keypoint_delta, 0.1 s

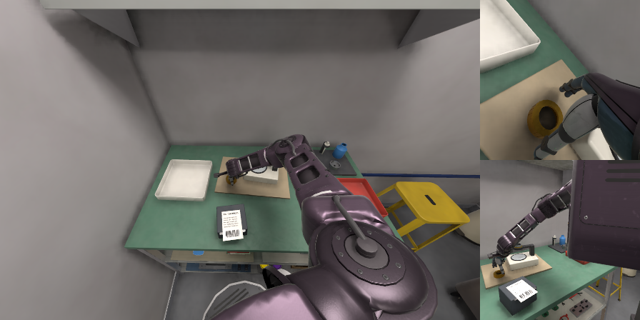R -46 663 505, 0 100 0, -13 0 99, 81, tips 12 -11 103, 20 89 104, 5 90 106, -8 34 56, -18 32 50. Base. Head -33 47. Camera 715, 0 73 68, 100 0 0

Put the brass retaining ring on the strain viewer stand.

R500514500499501516503500485t500511501i500485501m500488499r500501499l500500500 B500500500
